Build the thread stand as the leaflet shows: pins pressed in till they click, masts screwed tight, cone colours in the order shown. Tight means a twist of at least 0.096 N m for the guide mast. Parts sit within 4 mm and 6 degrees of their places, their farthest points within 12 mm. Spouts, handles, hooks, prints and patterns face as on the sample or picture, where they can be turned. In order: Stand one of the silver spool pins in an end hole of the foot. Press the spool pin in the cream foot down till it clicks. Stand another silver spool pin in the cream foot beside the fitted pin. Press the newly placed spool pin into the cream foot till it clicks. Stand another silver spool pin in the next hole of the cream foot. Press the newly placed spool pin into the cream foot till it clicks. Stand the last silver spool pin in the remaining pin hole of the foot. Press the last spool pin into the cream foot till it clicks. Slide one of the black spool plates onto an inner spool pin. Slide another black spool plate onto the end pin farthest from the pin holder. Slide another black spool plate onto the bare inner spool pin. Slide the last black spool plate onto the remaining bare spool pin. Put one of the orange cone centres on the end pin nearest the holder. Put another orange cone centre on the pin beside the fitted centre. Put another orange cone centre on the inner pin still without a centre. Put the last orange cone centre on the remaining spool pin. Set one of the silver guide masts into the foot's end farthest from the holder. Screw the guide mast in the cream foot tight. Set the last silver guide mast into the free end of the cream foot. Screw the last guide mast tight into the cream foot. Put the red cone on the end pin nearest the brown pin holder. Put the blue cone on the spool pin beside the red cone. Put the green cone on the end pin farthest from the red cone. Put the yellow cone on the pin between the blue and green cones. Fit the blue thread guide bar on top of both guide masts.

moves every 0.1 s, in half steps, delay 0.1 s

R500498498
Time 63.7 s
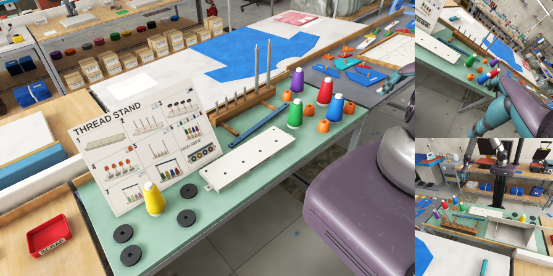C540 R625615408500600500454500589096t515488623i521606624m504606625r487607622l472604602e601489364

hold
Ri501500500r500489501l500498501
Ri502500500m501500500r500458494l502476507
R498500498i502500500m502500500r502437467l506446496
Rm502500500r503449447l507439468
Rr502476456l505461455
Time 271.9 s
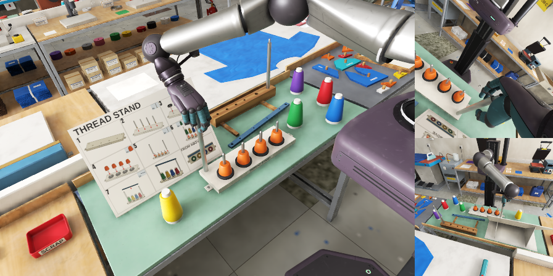C540 R480618405500600500565500424024t515527624i524566625m507565626r490540566l479539560e544545416

Rt500503500i500495500m500494500
Rt500503500i500495500m500494500
Rt500503500i500495500m500494500
Rt500504500i500495500m500497499
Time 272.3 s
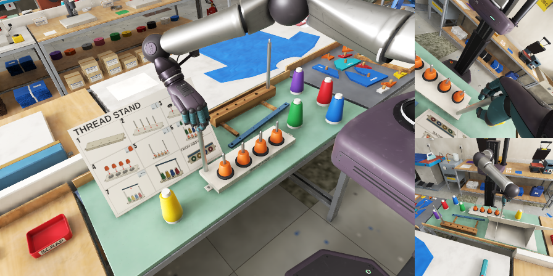C540 R480618405500600500565500424014t515531624i524560625m507559626r490540566l479539560e544545416

Rt500504500i500495500m500500499
Rt500499500i500495500
Rt500503499i499498499m499495499
Rt501508498i499497498m499492498r500500497l500500498
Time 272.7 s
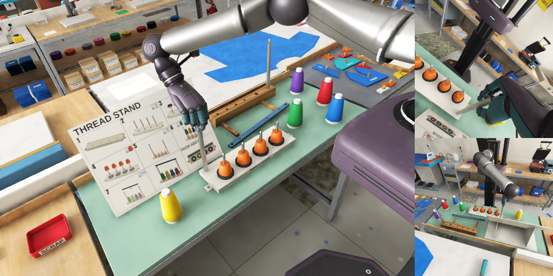C540 R480618405500600500565500424011t515532624i524557626m507559625r490540566l479539560e544545416

Rt501510498i499497498
R502498498500516500500t501510497i499495498r500500497l501500497e510508509
R502498498500538500500r500500497l501501497
R504498498500570500500
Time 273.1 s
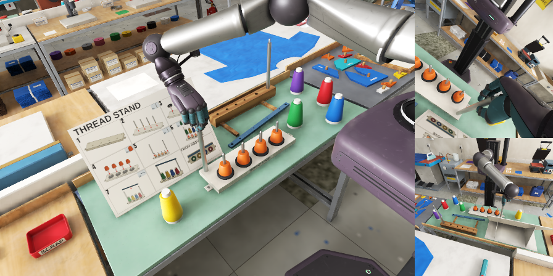C540 R480618405500600500561500421008t516534624i524557625m506556626r490540563l479539557e544545416

R504498500500598500500r500500497l500500498
R504498500500618502500r500500497l500500498
R504498500500628502500m500494497l500500498e615472553
R504498500500630502500t500511497i499494498m500493497r500501497l500501498
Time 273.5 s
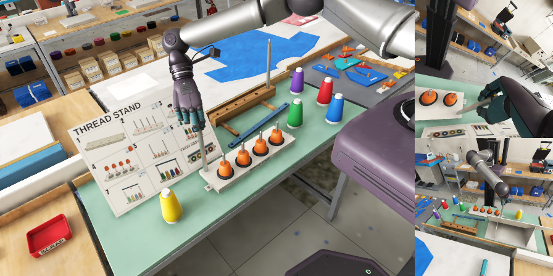C540 R480618405501600501508500400008t516534624i524557625m506556626r490540559l479540554e556543423

R502498498500630500500t500512497i498493498l500501498
R502498498500630502500t500513496m500492497
R502498498500630502500t501513496r500501499l500501499
R504500498500630502500i499494498l500501499
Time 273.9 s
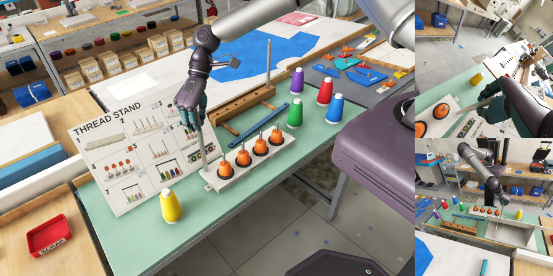C540 R480618405501600501435501424008t515533624i523556625m506556626r490541557l478541552e574534428

R504502496500630500500r500501499
R504500498500618500500
R504500498500602502500
R504500498500588502500
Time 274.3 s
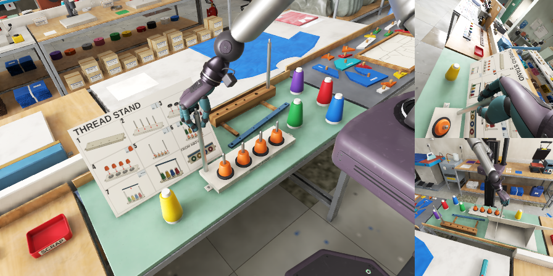C540 R480618405501600499401501488008t514533624i524556625m507556626r490542556l478542551e572508415

R504500498502580500500
R504500498502576498500
R504500498502572498500
R504500498502570498500
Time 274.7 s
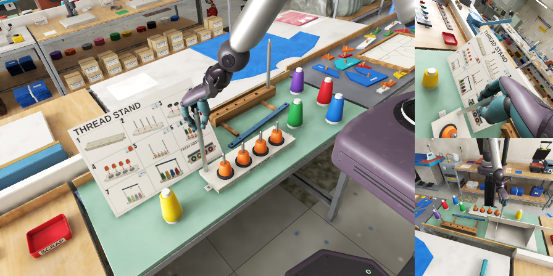C540 R480618405500600499407501536008t514533624i524556625m507556626r490542556l478542551e554492387

R504500498502570498500
R504500498502570498500
R504500496502570498500
R504500496502572498500
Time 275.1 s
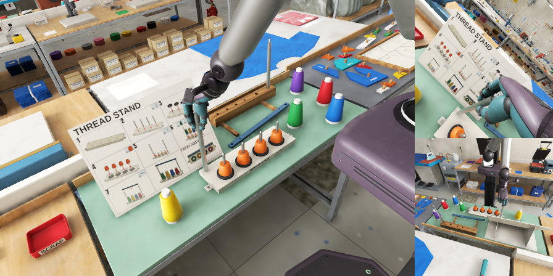C540 R480618405500600499430501572008t515534624i524556625m507556626r490542556l478542551e539492357

R504500496500584498500
R502500498502598498500e442662292
R500498496502612498500
R500498496502622498500
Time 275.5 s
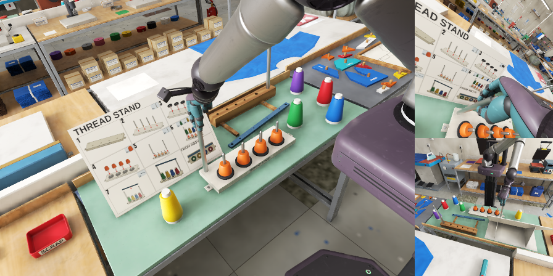C540 R480618405499600498475501597008t516533624i524556625m507556626r490542556l478542551e528510323

R500498496502628498500
R500498496502630498500
R500500496500630498500
R500500498500630498500
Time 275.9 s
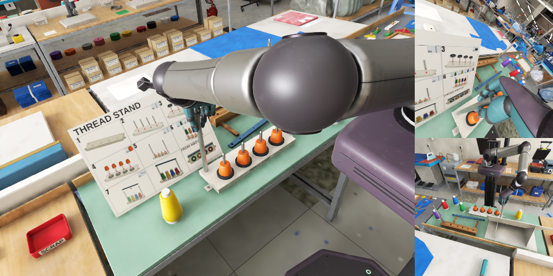C540 R480618405499600500549501587008t515533624i524556625m507556626r490542556l478542551e521536310

R500500498498630498500e454550612
R502498498498628498500
R502498498498612498500t504513496m499492496r499501500
R502498498498588498500
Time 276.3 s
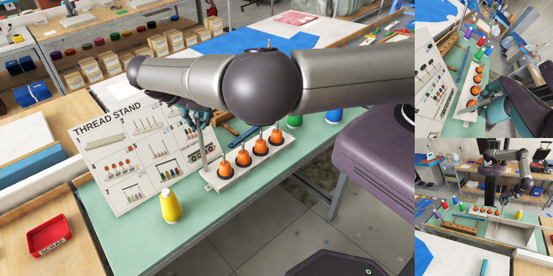C540 R480618405499600501596501528008t514534624i524556625m507556626r490542556l478542551e513546327

R502498498498556498500
hold
hold
hold
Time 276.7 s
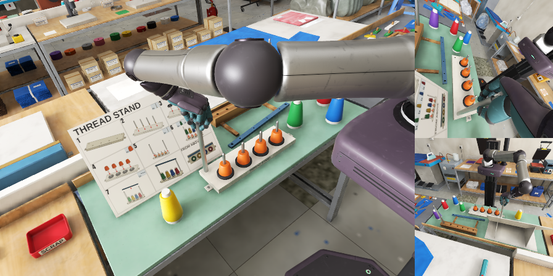C540 R480618405500600501600500495008t514534624i524556625m506556626r490543556l478542551e510547339

Rt503511497i499495498m500493497
R502496498t501505499i499498499m500497499
Rt500499500i500501500m500501500
R502494498498496500500t500497500i500503500m500503500
R502496496498476500500t500495500i500504500m500504500e501506476
R502500496498450500500t501490500i500512500m500513499r500499502l501498502
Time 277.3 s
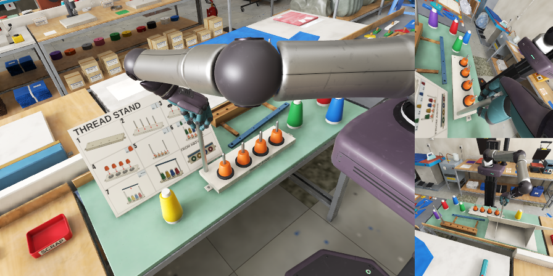C540 R480618405500600501600500495012t514532624i524558625m506558627r490543556l478542551e510547340

R502502494500416500500t501494500i500510500m500513498r500498506l500499503
R502500496500390500500m500508499r500500505l501498506
R502498496500372500500m500501500r500499503l500500504e537474378
R504498496500366500500m500498500r500500502l500500502
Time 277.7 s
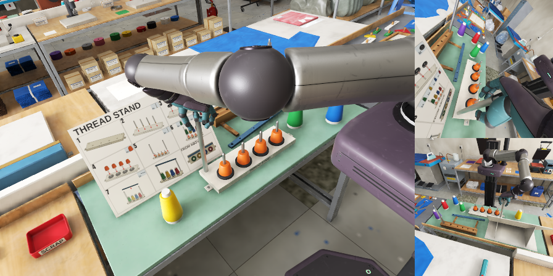C540 R480618405499600500593501536031t515524624i524568625m506571625r490541561l478540554e513546328

R504498496502364500500r500500502l500500502
R504498498502366500500r500500502e550426429
R504498498502364500500r500500502
R504498498502368500500r500500502l501500501
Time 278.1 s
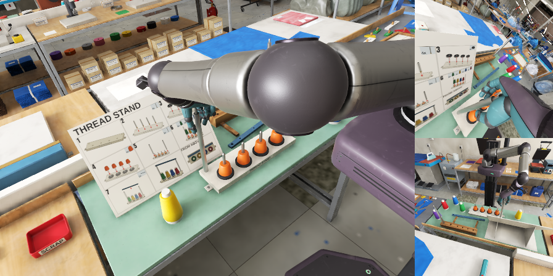C540 R480618405499600499539502592030t515524624i524569625m506569625r490541563l478540558e521536310

R504500498502380500500r500500502
R504500498502394500500
R502500498502406500500r500499501l500499501
R500496498502416502500
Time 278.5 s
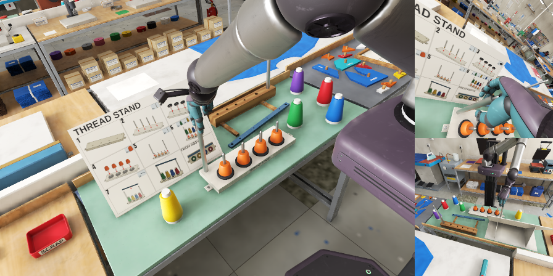C540 R481619405501600499467502594030t515524624i524569625m506569625r490541565l479540559e528511322

R500494498500422502500
R500494498500426502500
R500494498500428502500
R500494498498430504500
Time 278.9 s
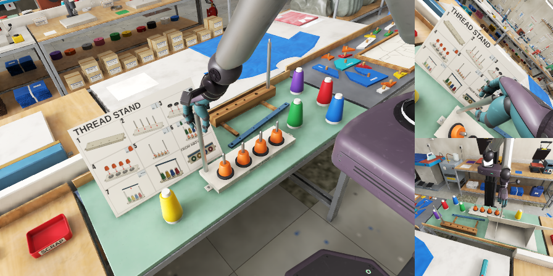C540 R481619405502600500427501568030t515524624i524569625m506569625r490540566l478539560e538493355

R500494498498430502500
R500494500498430502500
R500498500498426502500
R502498500498422502500
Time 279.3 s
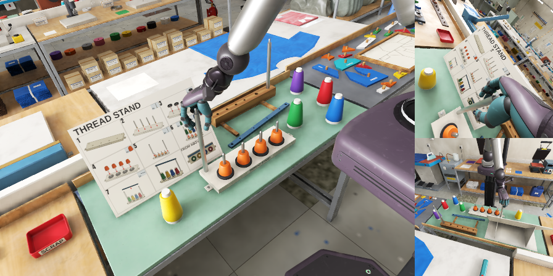C540 R480618404501600500405501532030t515524624i524569625m506569625r490540566l478539560e552492384

R502496502498418502500
R502496502498408500500
R502496502498394500500
R504496504498378500500
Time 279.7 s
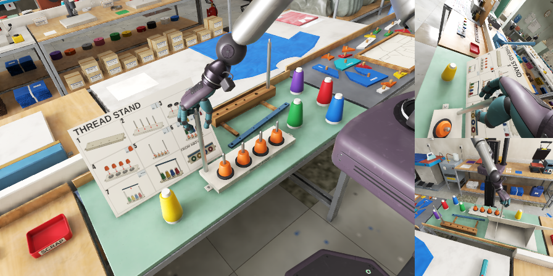C540 R480618404501600501401501483030t515524624i524569625m506569625r490540566l478539560e571506413

R504496506496370502500
R506498504496366500500
R504500500496366500500
R504500498498364498500
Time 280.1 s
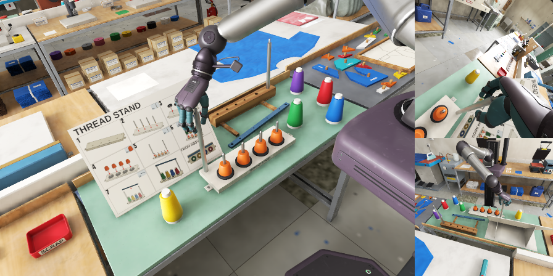C540 R480618405500600501439501420030t515524624i524569625m506569625r490540566l478539560e576534429

R504500496498364498500
R504500496500364498500
R504500496500366498500
R504498498500374496500e394518434
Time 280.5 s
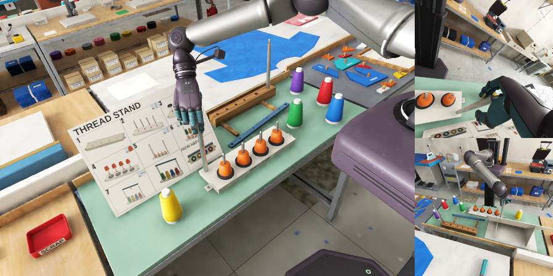C540 R480618405499600500516501401030t515524624i524569625m506569625r490540566l478539560e557545424

R506498498500394496500
R506498498500424496500
R506498498502456496500
R504498498502482498500
